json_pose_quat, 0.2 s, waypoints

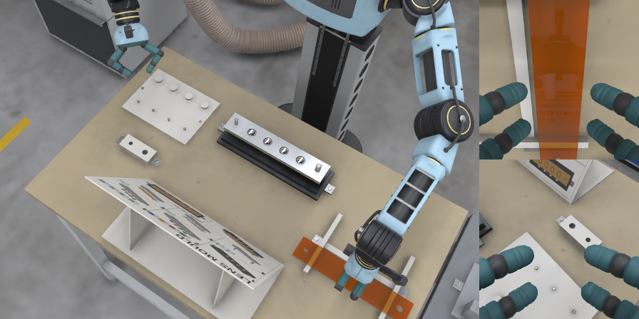R 490 -277 173, 48 57 -67, 77 -64 0, 37, tips 19 -26 111, 19 26 111, -19 26 111, -19 -26 111. L 563 428 57, 0 0 -100, 100 4 0, 49, tips 19 32 116, 19 -33 116, -19 -33 116, -19 33 116. Base. Camera 992 407 1201, -39 -29 -87, -60 80 1
{"right": {"position": [0.490, -0.277, 0.173], "rotation": [0.172, -0.828, -0.386, -0.369], "gripper": 0.037, "thumb": [0.019, -0.026, 0.111], "index": [0.019, 0.026, 0.111], "middle": [-0.019, 0.026, 0.111], "ring": [-0.019, -0.026, 0.111]}, "left": {"position": [0.563, 0.428, 0.057], "rotation": [0.000, -0.692, -0.722, 0.001], "gripper": 0.049, "thumb": [0.019, 0.032, 0.116], "index": [0.019, -0.033, 0.116], "middle": [-0.019, -0.033, 0.116], "ring": [-0.019, 0.033, 0.116]}, "base": [0.000, 0.000, 0.000]}

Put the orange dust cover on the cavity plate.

{"right": {"thumb": [0.019, -0.027, 0.111], "index": [0.019, 0.026, 0.110], "middle": [-0.019, 0.027, 0.111], "ring": [-0.019, -0.026, 0.110]}, "left": {"position": [0.564, 0.428, 0.030], "rotation": [-0.001, -0.689, -0.725, -0.003], "gripper": 0.048}}
